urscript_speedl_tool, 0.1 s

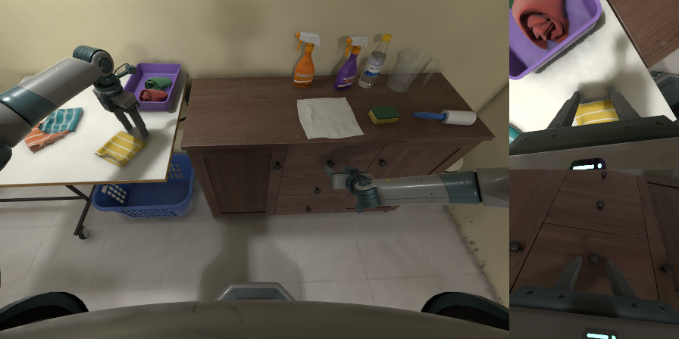R 326 751 506, -4 64 77, -100 0 -4, 60. L -428 596 571, 0 100 0, 89 0 -45, 70. Base. Head 0 56. Camera 1443, 0 83 56, 100 0 0

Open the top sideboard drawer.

speedl(in_tool([0.006, -0.009, 0.033, 0.00, 0.00, 0.00]), a=5) # right
rq_move(136) # right
speedl(in_tool([-0.021, -0.001, 0.005, 0.00, 0.00, 0.00]), a=5) # left
rq_move(116) # left
set_base([0.000, 0.000, 0.00])
set_head([0.00, 0.00])
